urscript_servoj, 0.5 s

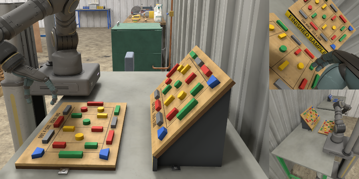R joints 61 46 -53 86 71 89 -126, 114 -443 149, 3 1 -100, 100 -1 3, 60, tips 13 3 104, 18 76 105, 4 75 106. Torso joints 592. Base. Camera 424 -1124 433, -5 94 -34, 100 5 -1
servoj([1.0638, 0.8042, -0.9166, 1.5007, 1.2358, 1.5567, -2.2069])
rq_move(66)
set_thumb([0.013, 0.003, 0.104])
set_index([0.018, 0.076, 0.105])
set_middle([0.004, 0.075, 0.106])
set_torso([0.592])
set_base([0.000, 0.000, 0.0000])

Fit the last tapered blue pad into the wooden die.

servoj([1.0513, 0.7882, -0.9255, 1.5221, 1.2232, 1.5592, -2.2089])
rq_move(67)
set_thumb([0.013, 0.004, 0.104])
set_index([0.017, 0.075, 0.105])
